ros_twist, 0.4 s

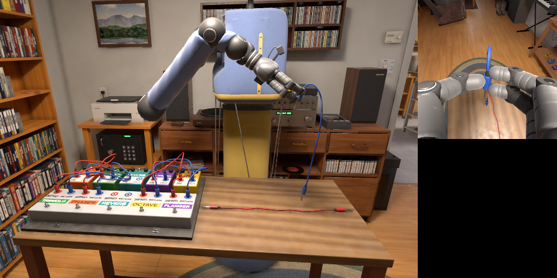R 689 148 399, 17 80 -57, 98 -21 0, 5, tips 0 -15 159, 15 12 160, -15 14 161. Base. Camera 1542 -36 537, -94 -13 -33, -13 99 -1

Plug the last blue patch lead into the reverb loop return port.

twist: {linear: {x: 0.066, y: -0.004, z: 0.060}, angular: {x: 0.00, y: 0.00, z: 0.00}}
gripper: {position: 0.000}
thumb: {thumb_x: 0.000, thumb_y: -0.004, thumb_z: 0.004}
index: {index_x: 0.000, index_y: 0.006, index_z: 0.004}
middle: {middle_x: 0.000, middle_y: 0.004, middle_z: 0.002}
cmd_vel: {linear: {x: 0.000, y: 0.000}, angular: {z: -0.002}}
